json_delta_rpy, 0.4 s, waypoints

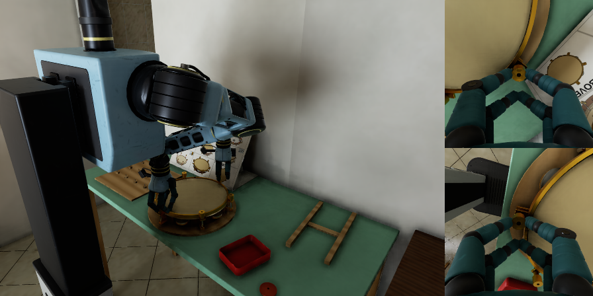R 224 60 81, 0 0 -100, 97 26 0, 13, tips 18 -15 130, 19 15 130, -19 5 127, -19 -5 127. L 529 65 82, 0 0 -100, 79 61 0, 14, tips 19 15 130, 19 -15 131, -19 -6 127, -19 4 127. Base. Camera -268 -658 651, 68 62 -38, 67 -74 0

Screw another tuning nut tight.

{"right": {"position": {"x": -20.1, "y": 5.6, "z": -0.3}, "rotation": {"roll": -0.1, "pitch": 0.0, "yaw": -65.1}, "grip": 0.00, "thumb": {"thumb_x": 0.2, "thumb_y": 16.1, "thumb_z": -7.0}, "index": {"index_x": 0.0, "index_y": -28.0, "index_z": -14.8}, "middle": {"middle_x": 0.0, "middle_y": -18.0, "middle_z": -9.9}, "ring": {"ring_x": 0.0, "ring_y": 18.0, "ring_z": -9.9}}, "left": {"position": {"x": -20.6, "y": -1.9, "z": 0.2}, "rotation": {"roll": 0.0, "pitch": 0.0, "yaw": -65.7}, "grip": 0.01, "thumb": {"thumb_x": 0.0, "thumb_y": -15.1, "thumb_z": -6.0}, "index": {"index_x": 0.0, "index_y": 22.5, "index_z": -10.5}, "middle": {"middle_x": 0.0, "middle_y": 11.0, "middle_z": -5.4}, "ring": {"ring_x": 0.0, "ring_y": -10.4, "ring_z": -5.4}}, "base": {"forward": -0.4, "left": 0.5, "turn_left": 0.0}}
